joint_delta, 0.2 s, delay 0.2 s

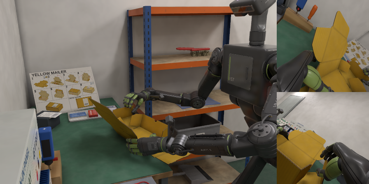R joints 8 27 20 84 107 -62 -78, 527 -326 105, 61 53 -59, 45 38 81, 34, tips 15 22 124, 21 72 126, 4 72 125, -13 72 122, -27 74 109. L joints 52 31 -82 81 81 2 65, 555 -36 65, 0 -97 -24, -99 -2 10, 96, tips 15 14 122, 21 -107 123, 4 -108 125, -13 -109 121, -28 -106 101. Torso joints 457. Base. Camera 820 932 556, -25 -93 -27, -96 26 -3

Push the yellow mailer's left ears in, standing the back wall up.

R440501521608490523562499t500500500r500500500l500500500 L499500501500500499499500t500500500i500500500m500500500r500500500l500500500 B500500500
